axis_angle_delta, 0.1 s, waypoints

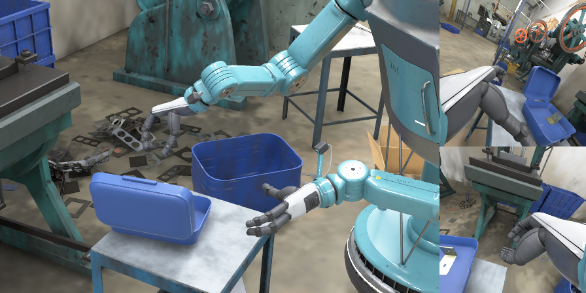R 734 -183 554, 36 25 -90, 59 -81 1, 36, tips 15 21 124, 21 72 126, 4 72 125. L 598 98 546, 81 -51 -29, -55 -84 -6, 96, tips 15 36 106, 21 -130 107, 4 -130 108. Camera 1017 1052 1257, -30 -82 -48, -95 32 4

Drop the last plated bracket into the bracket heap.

right position: 4.9 6.7 -0.3; rotation: -0.78 0.43 0.46 0.6; gripper: 3.6; thumb: 0.0 0.0 0.0; index: 0.0 0.0 0.0; middle: 0.0 0.0 0.0
left position: 0.0 0.0 0.0; thumb: 0.0 0.0 -0.1; index: 0.0 0.0 0.0; middle: 0.0 -0.1 0.1
